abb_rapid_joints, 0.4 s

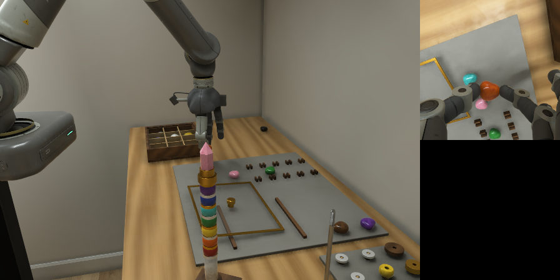R joints -15 31 15 110 -25 47 -55, 513 238 110, 0 0 -100, 17 99 0, 28, tips 0 -27 176, 30 96 176, 0 25 178, -30 94 176. Torso joints 744. Base. Camera 555 -752 486, -3 94 -35, 100 2 -3
MoveAbsJ [-15.1,31.2,15.3,109.9,-24.6,47.0,-54.6], vmax, fine, tool0;
g_MoveTo 27.9;
Set_thumb [0.0,-26.6,175.8];
Set_index [30.3,96.0,176.0];
Set_middle [0.0,24.6,178.0];
Set_ring [-30.3,94.1,175.9];
Set_torso [744.4];
Set_base [0.0,0.0,0.0];

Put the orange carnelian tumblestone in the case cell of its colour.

MoveAbsJ [-25.7,29.4,15.3,112.0,-22.8,46.2,-37.5], vmax, fine, tool0;
g_MoveTo 13.4;
Set_thumb [0.0,-19.6,173.3];
Set_index [30.3,95.7,176.2];
Set_middle [0.0,12.7,174.7];
Set_ring [-30.3,94.1,175.8];
